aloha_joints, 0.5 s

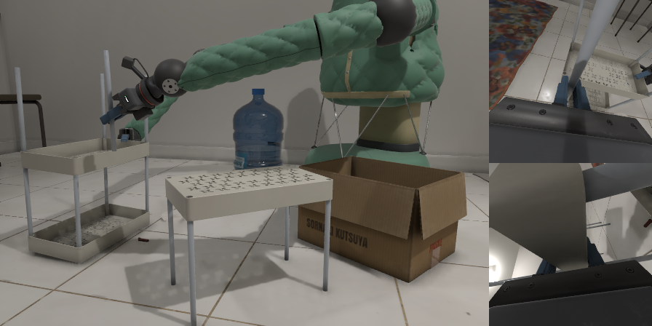R joints 79 28 -129 52 -134 -64 131, 983 -186 281, 27 96 -3, 3 -4 -100, 46. L joints 77 34 -93 69 -67 16 -33, 1076 134 403, 63 -63 -46, -71 -71 0, 11. Torso joints 186. Camera 1220 1093 461, -48 -86 -19, -87 49 -1
[1.348, 0.601, -1.623, 1.209, -1.168, 0.284, -0.584, 0.10, 1.371, 0.496, -2.259, 0.903, -2.342, -1.112, 2.287, 0.42, 0.186]

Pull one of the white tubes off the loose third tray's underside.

[1.422, 0.454, -1.752, 1.086, -1.219, 0.207, -0.407, 0.00, 1.327, 0.467, -2.244, 0.801, -2.332, -1.190, 2.342, 0.33, 0.184]
